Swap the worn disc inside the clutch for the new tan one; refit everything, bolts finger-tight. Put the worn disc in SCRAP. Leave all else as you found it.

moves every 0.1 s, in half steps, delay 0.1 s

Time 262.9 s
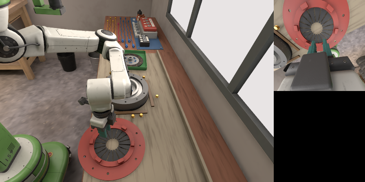C542 R472639330500600500463500407025e471579415

R475526414500532500500
R483540439500526500500
R488550463499518498500
R494548484497510500500e500518484
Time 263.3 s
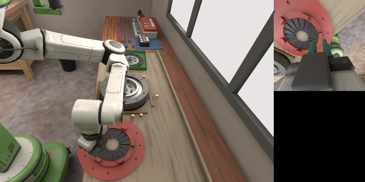C542 R469648319500600500448500414025e477585401

R498536494e498510494
R499518498500500500500e499506498
Re497506500
R500500500
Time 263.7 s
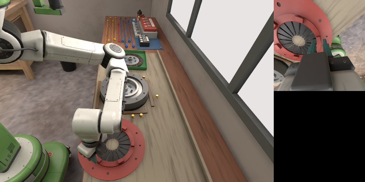C542 R468652318500600500448500415025e477587401

hold
hold
hold
R501506502
R503514503
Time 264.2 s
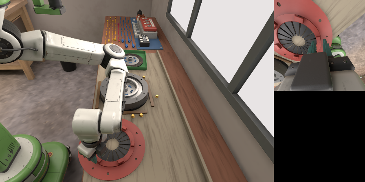C542 R469653319500600500448500415025e476587401

R503526503
R501530502
R500528500
R500520500
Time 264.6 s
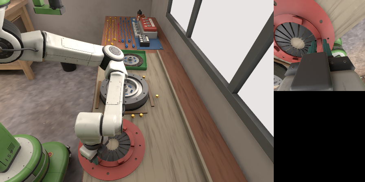C542 R469659319500600500448500415025e475590401

R500514500
R498510501
hold
hold
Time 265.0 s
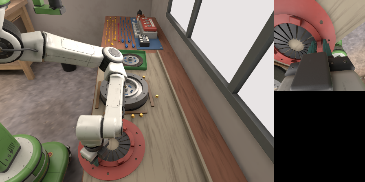C542 R469660319500600500448500415025e474591401

R499500498500500500475
hold
R500500500
hold
hold
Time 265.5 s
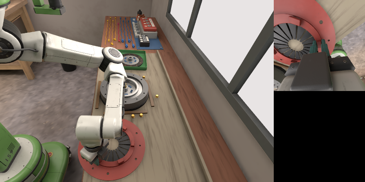C542 R469660319500600500448500415015e474591401

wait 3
R500494500
R499488498
R500478500496500501500
R500470500491500505500
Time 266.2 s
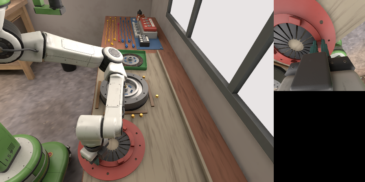C542 R469658319499600497448497415015e474591402

R503460503488500507500
R504448505484500509500e485484538
R505438509481500511500e479482549
R506432513478500514500e470486554
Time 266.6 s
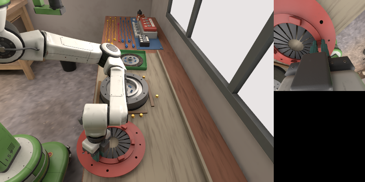C542 R470650320492599485448483416015e470589411

R510432518476500515500e463492555
R512434521476500515500e460496552
R514436522476500515500e459500548
R516436526476500515500e458502543
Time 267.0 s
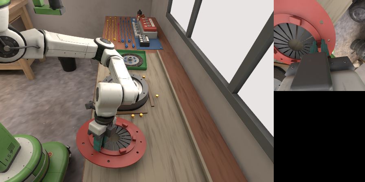C542 R472635324479591465452459423015e461589422

R516438528476498515500e458506538
R519442531476498515500e460508533
R520444533476498515500e462510527
R522446536476500515500e466512521
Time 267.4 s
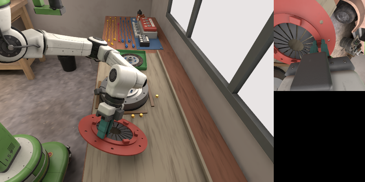C542 R476624331469579448458439433015e452592429

R522448539476500515500e469514516
R525452542478500514500e472512516
R526454543476498515500e476510512
R527456545476498515500e481510508
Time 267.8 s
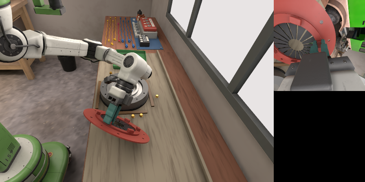C542 R481616338461566436465425444015e445596432

R529460546476498515500e483510504
R529462546476500515500e488510502
R528464549476500515500e494508500
R531466552476500515500e497508497
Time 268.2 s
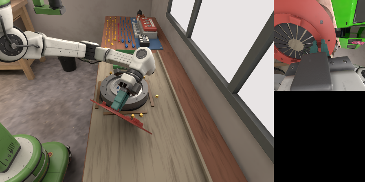C542 R487609348454548425475412459015e443599432

R532470554475500513500e500508494
R530474551475500513500e504506492
R526472543478500514500e506500495
R521462534483500511500
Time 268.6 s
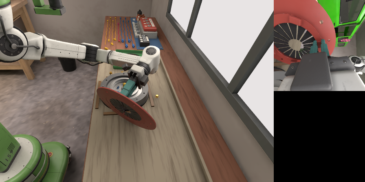C542 R494603360450527418485404477015e443600430

R511450519491500508500
R502438506
R497434500
R499434498e509472511
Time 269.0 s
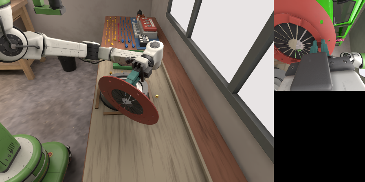C542 R494593361450524417487403479015e446596431

R499434498e509470511
R500436500e511470509
R500450500e508476506
R500466500
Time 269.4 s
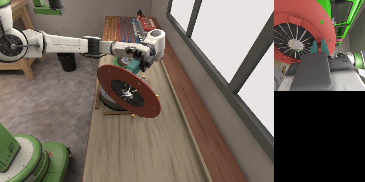C542 R494580361450524417487403479015e448590433

R499480498
hold
hold
hold
R498496510498498501500
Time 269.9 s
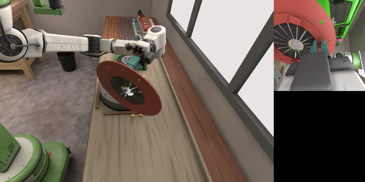C542 R494579361450524417487403479015e448590433

R494496521498494501500
R488496539498486501500
R484494555498480501500
R479494575500474500500e424508538
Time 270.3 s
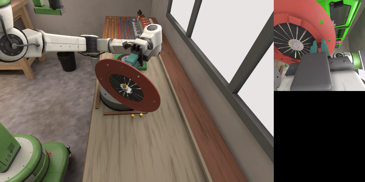C542 R492579368457524413490403479015e440592437

R478496586500470500500e413506539
R478496589498466501500e408512533
R478496586498464501500e408516525
R479494583499462498500e409514519
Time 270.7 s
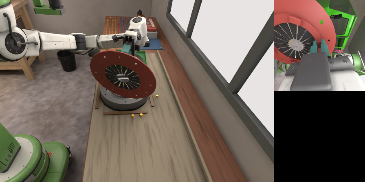C542 R488579386480524405495403476015e422594444

R479494583499462498500e412510514
R478494586498464501500e417508510
R478494592498464501500e421506506
R476496596497464500500e424506503
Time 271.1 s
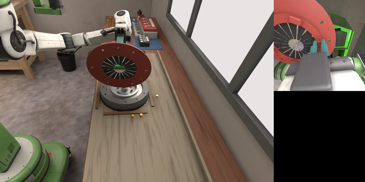C542 R483579407510524404503403476015e404596446

R477496597497462500500e426504499
R477496597498462501500e432502497
R476494599500462500500e436498496
R476494599499464498500e441498495
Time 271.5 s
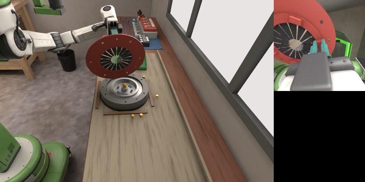C542 R479579425533524409509403477015e389596446

R476496596497464500500e448498494
R478500586497466500500e455502490
R481506574499470498500e463504490
R487524547500482500500
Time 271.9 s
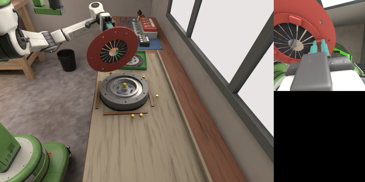C542 R474581445556524421514403480015e380596444

R494540524
R498540507
R498530501
R500518497500500500500
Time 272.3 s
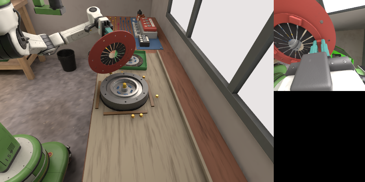C542 R474589447557525421515403480015e379600442

R503512495503500503500
R513510481508500506500
R523510468515500511500e497488505
R529512457519500513500e498480510
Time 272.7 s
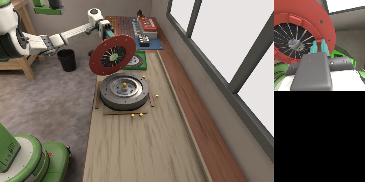C542 R477593442555534424521406473015e379599443

R531514453521502516500e503476513
R531518453523502518500e507474515
R532522455524500516500e513474515
R532526457524500516500e514472517
